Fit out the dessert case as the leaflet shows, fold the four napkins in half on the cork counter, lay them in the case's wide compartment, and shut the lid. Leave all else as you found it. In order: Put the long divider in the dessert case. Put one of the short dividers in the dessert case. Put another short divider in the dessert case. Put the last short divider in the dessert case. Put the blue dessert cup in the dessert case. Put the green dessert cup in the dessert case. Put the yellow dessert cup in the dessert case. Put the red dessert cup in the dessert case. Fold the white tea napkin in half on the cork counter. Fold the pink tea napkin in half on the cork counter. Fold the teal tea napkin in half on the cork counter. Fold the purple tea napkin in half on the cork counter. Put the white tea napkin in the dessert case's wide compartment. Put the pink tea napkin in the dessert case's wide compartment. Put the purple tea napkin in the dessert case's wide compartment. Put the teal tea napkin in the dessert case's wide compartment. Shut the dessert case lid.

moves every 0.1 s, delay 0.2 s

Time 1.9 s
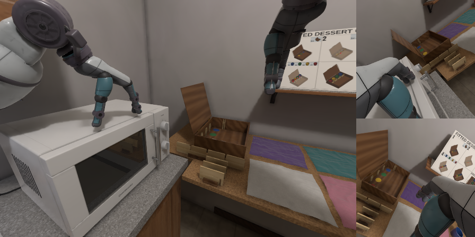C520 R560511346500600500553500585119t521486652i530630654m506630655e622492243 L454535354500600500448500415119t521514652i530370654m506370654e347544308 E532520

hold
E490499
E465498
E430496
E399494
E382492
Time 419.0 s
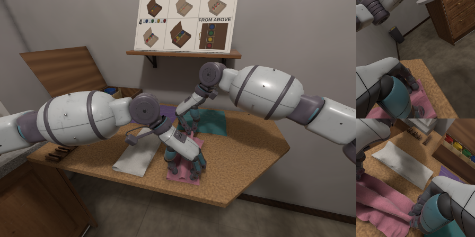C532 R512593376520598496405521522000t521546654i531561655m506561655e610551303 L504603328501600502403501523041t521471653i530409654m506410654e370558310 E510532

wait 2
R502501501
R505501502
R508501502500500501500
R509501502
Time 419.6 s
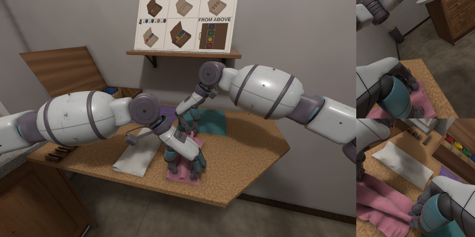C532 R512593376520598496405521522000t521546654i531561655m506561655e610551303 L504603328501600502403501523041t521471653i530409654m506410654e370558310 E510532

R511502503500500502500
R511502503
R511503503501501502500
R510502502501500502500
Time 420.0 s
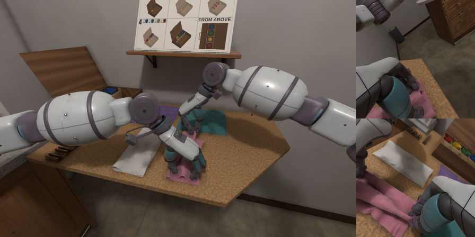C532 R515594377519598496404519522000t521546654i531561655m506561655e612552301 L504603328501600502403501523040t520471653i530409654m506410654e370558310 E510532

R511504501501500502500
R511505501501500503500
R510506500501500504500
R509506499502500504500
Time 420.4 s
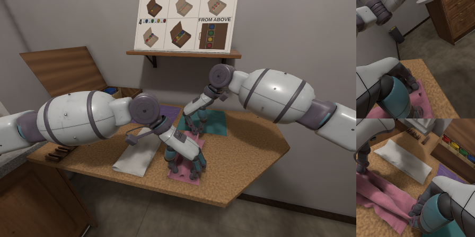C532 R519595377516599496404516523000t521546654i531562655m506561655e616554299 L504602328501600502403501523040t519470652i530410654m506410654e370558310 E510532

R509506499502500503500
R509507499501500503500
R508506500501500503500 L499502500500500500500
R506504500501500503500e507502494
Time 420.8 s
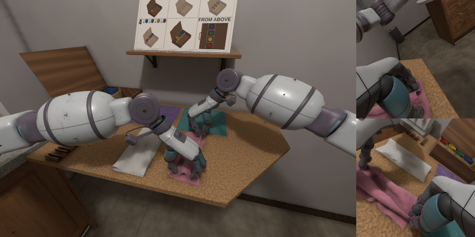C532 R522597377511599498403511523000t521546654i531562655m506561655e620558295 L504602328501600502403501522040t521470653i529410654m506410654e370557310 E510532

hold
hold
hold
R501501501
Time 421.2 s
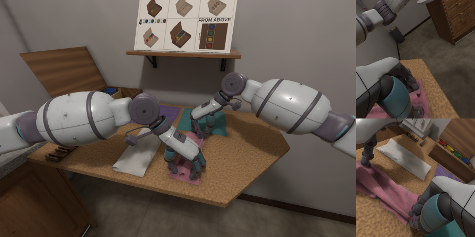C532 R525599376507600499403507523000t521546654i531562655m506561655e623560293 L503603329501600502403501522040t521470653i529410654m506410654e369558310 E510532

hold
R501499500
R501496500
R502493499
R502491497
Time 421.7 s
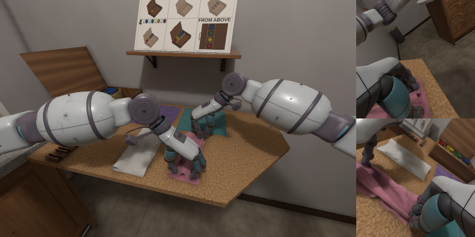C532 R525599376507600499403507523000t521546654i531562655m506561655e623560293 L503603329501600502403501522040t521470653i529410654m506410654e369558310 E510532

R502490497
R502489497500499499500
R502489497
R501489496
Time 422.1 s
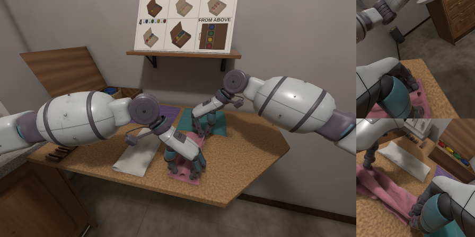C532 R526596375507600499403507523000t521546654i531562655m506561655e624558292 L503603329501600502403501522040t521470653i529410654m506410654e369558310 E510532

R502489496
R502490496 Lm500501500
R501492497
R500494498
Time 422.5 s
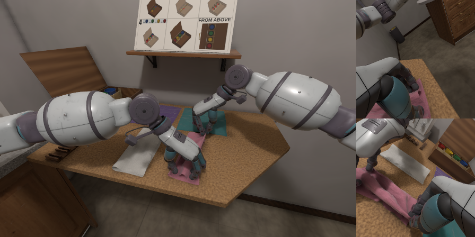C532 R526592374508600499403507523000t521546654i531562655m506561655e625556292 L503603328501600502403501522040t521470652i529410654m506410654e369558310 E510532

hold
hold
hold
R502501501
